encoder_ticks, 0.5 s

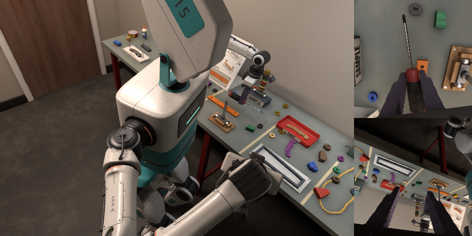R joints 92 57 -62 113 -54 77 -28, 384 -90 321, 0 71 -71, -100 0 0, 56. L joints 80 111 -82 126 93 -92 9, 227 480 93, -10 0 -99, -10 -99 1, 27. Torso joints 324. Base. Camera 367 -556 889, -32 64 -70, 87 49 5
3099,2699,1339,3335,1428,2920,1732,56,2956,3312,1114,3481,3110,999,2151,27,324,0,0,2048

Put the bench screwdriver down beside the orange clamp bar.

3099,2699,1339,3335,1428,2920,1732,56,2967,3466,1016,3450,3067,1135,1794,0,324,0,0,2048
